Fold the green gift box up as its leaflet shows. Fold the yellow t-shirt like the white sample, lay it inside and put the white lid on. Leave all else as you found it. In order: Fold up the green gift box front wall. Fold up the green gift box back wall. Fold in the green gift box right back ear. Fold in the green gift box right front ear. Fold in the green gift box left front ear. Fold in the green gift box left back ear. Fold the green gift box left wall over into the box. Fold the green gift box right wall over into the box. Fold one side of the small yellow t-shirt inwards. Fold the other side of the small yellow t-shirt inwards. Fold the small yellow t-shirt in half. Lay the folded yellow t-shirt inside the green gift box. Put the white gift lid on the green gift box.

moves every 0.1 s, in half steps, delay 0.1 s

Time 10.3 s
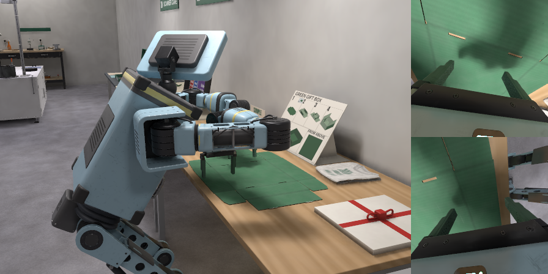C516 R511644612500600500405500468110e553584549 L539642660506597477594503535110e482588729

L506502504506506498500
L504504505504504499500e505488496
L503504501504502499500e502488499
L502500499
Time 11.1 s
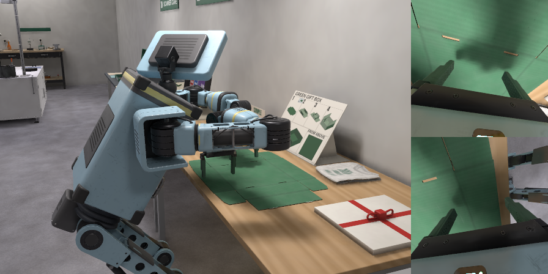C516 R511644613500600500405500468110e553584549 L540643661507598480595500532110e483586728

L495538493
L496534495
L499520498
hold
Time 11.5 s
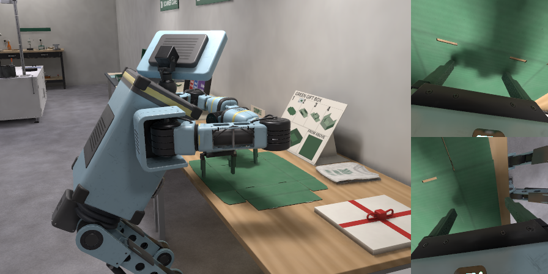C516 R511644612500600500405500468110e553584549 L539650660506598480595500532110e484590728

L500502500
hold
L500500500
hold
L500502500
L500508500
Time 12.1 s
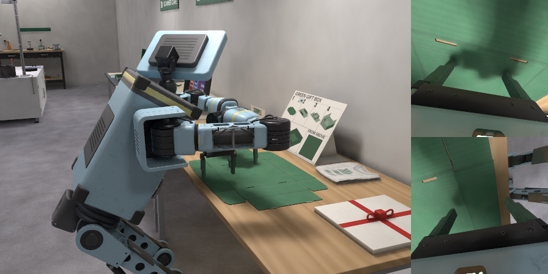C516 R511644612500600500405500468110e553584549 L539651660507598480595500532110e484590728

L500514500
L500516500
L500518500
L500520500
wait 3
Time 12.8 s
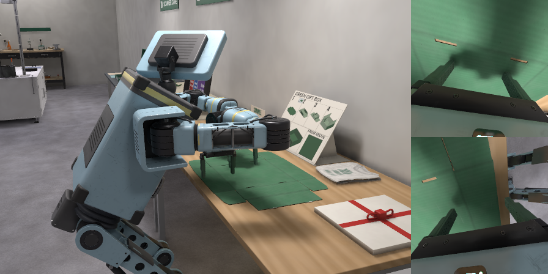C516 R510644612500600500405500468110e553584549 L539651660507598480595500532110e484590728

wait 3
L500518500
hold
hold
R501512504501500497500
R502522506503502497500
R500526506503502497500
R500524506502500495500
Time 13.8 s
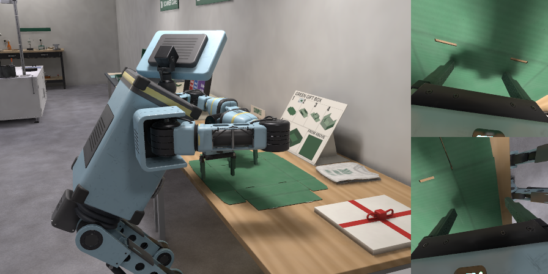C516 R510647613502600501405502469110e553585549 L539651660507598480595500532110e484590728

R502514506
hold
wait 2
R502502499
R502506499 L500520500
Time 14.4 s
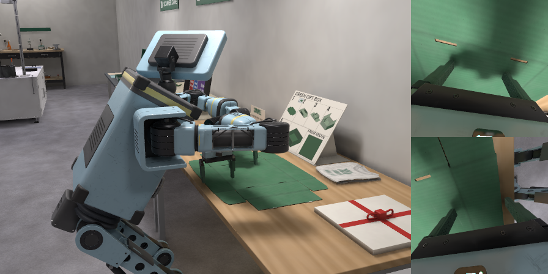C516 R510649614504600502405504468110e553587551 L539651660507598480595500532110e484590728

R502508499
R502508499
R502506499
R503506501
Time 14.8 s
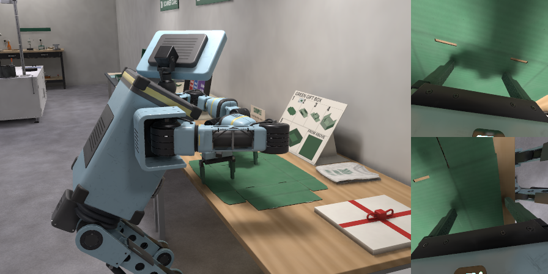C516 R510650614504600502405504468110e553588550 L539651660507598480595500532110e484590728

R503506501
hold
R500504500
hold
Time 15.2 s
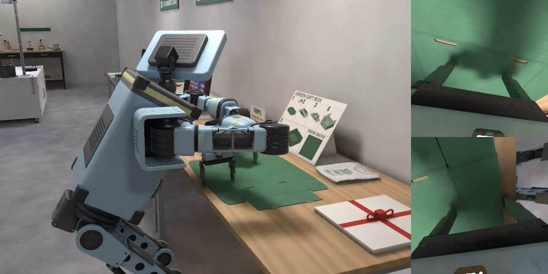C516 R510651614504600502405504468110e553589550 L539651660507598480595500532110e484590728

R503504501
R503504501
R502504499
R502504499
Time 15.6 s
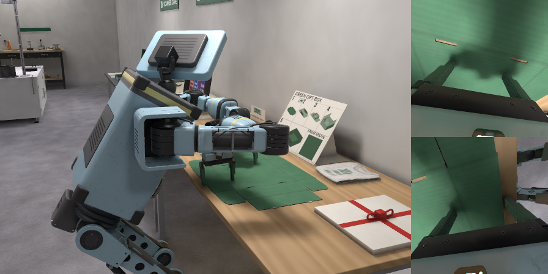C516 R510652614504600502405504468110e553589550 L539651660507598480595500532110e484590728

R503500501
R502500499
hold
hold
hold
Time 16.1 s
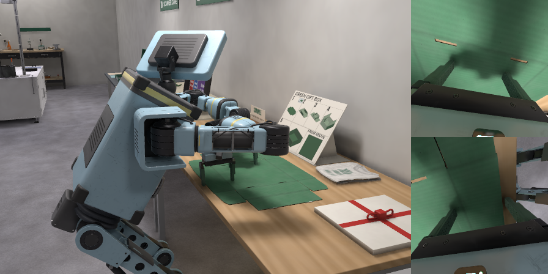C516 R510652613504600502405504468110e553589550 L539651660507598480595500532110e484590728

hold
R505502502
R508502504
R508502504
R507502502
R507502502
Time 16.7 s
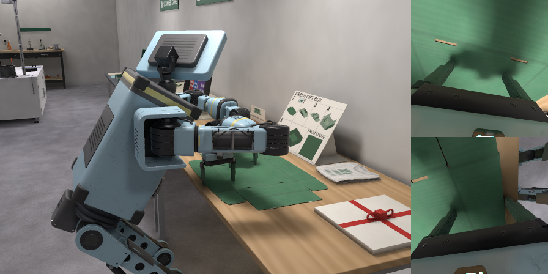C516 R511652614504600502405504468110e553589550 L539651660507598480595500532110e484590728

R507502502
hold
R507500502
hold
hold
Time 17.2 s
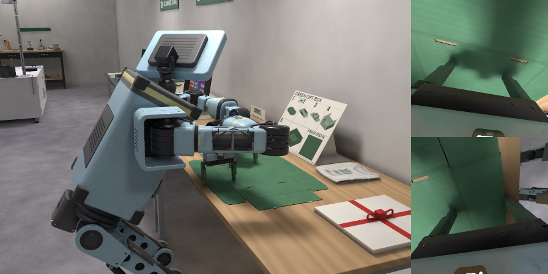C516 R512652614503600502405504468110e553589550 L539651660507598480595500532110e484590728

R507498502
R508494504
R508490504
R508488504 L497520499500502500500
R508486504
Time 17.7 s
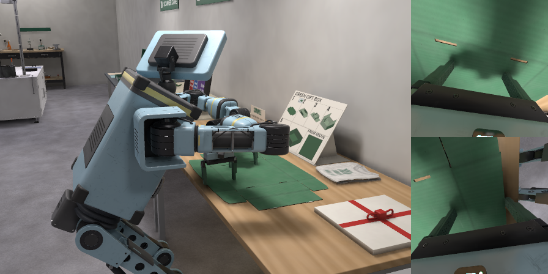C516 R512651614503600501405504468110e553589549 L539651660507598480595500533110e484590728

R508482505
R510480505
R512480504
R512480504
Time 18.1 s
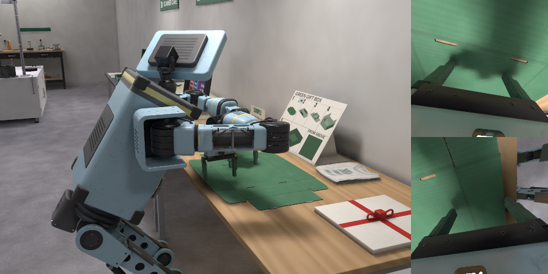C516 R513646614504600502405504468110e553586549 L539651660507598480595500532110e484590728

R508480504
R508480504 L498520501
R510482503
R510484505
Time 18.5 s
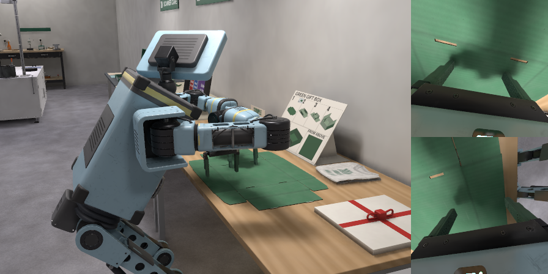C516 R515643615504600502405504468110e553584549 L539651660507598480595500532110e484590728

R510486505
R508492504
hold
hold
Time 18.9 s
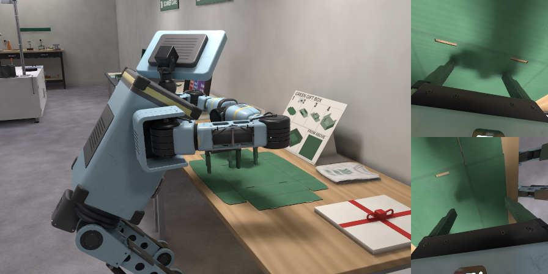C516 R516640616504600502405504468110e553582548 L539651660507598480595500532110e484590728

R500500500
hold
L498526501
L498530501
L498532501
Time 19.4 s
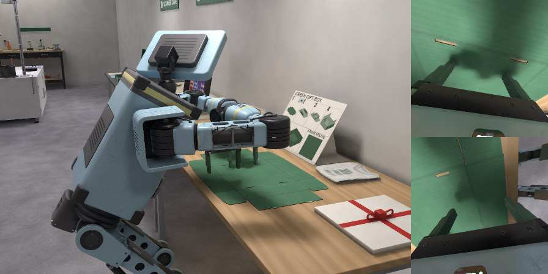C516 R516640615504600502405504468110e553582548 L539651660507598480595500532110e484591728

L498534501
hold
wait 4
R490514514
R477528530
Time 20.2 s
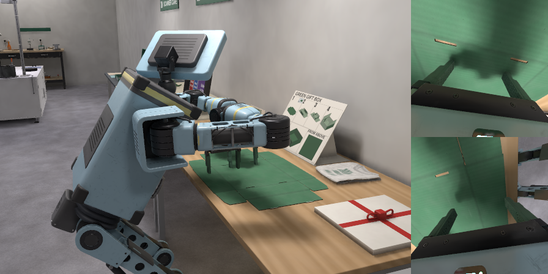C516 R516640616504600502405505468110e553582548 L539651660507598480595500532110e484591728

R470532535498500501500
R471532532
R477538525e492516541
R485540516
